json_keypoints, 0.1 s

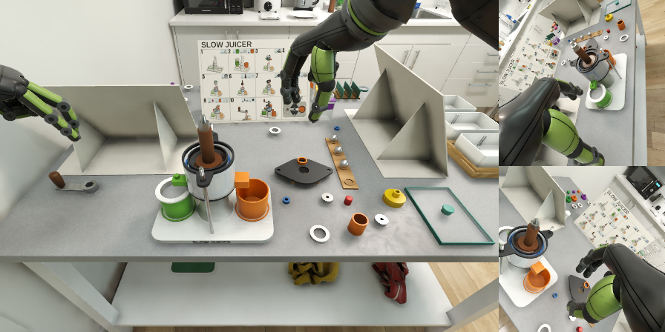R 463 -83 1152, -1 6 -100, 91 41 2, 46, tips 15 16 124, 24 77 125, 6 77 125, -10 40 66, -21 39 59. L 391 319 1127, 0 0 -100, -57 82 0, 96, tips 15 10 124, 24 -104 125, 6 -104 125, -10 -40 66, -22 -39 59. Base. Head 0 41. Camera 106 2 1336, 75 0 -66, 0 -100 0
{"right": {"points": [464.0, -90.4, 1271.6, 432.9, -96.3, 1151.3, 492.7, -69.6, 1152.3], "thumb": [14.6, 16.4, 124.3], "index": [23.9, 76.9, 125.4], "middle": [6.2, 76.9, 125.4], "ring": [-9.7, 40.3, 66.3], "little": [-21.0, 39.2, 59.3]}, "left": {"points": [390.3, 318.7, 1246.9, 357.7, 366.5, 1126.8, 424.0, 271.4, 1127.0], "thumb": [14.9, 9.8, 123.5], "index": [23.7, -103.8, 124.9], "middle": [6.4, -103.6, 125.4], "ring": [-9.6, -39.7, 66.4], "little": [-21.6, -39.3, 59.3]}, "base": [0.0, 0.0, 0.000], "head": [0.000, 0.722]}

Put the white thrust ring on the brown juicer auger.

{"right": {"points": [451.4, -141.3, 1264.8, 419.5, -150.6, 1144.9, 477.6, -119.7, 1145.1], "thumb": [14.8, 15.9, 124.4], "index": [23.3, 76.7, 125.4], "ring": [-9.8, 40.5, 66.4], "little": [-20.7, 39.2, 59.3]}, "left": {"points": [390.3, 318.4, 1247.1, 357.7, 366.3, 1127.1, 424.0, 271.1, 1127.2], "index": [23.7, -103.9, 125.3], "ring": [-9.6, -39.7, 66.5], "little": [-21.4, -39.3, 59.3]}, "base": [-0.1, 0.1, 0.000], "head": [-0.002, 0.723]}
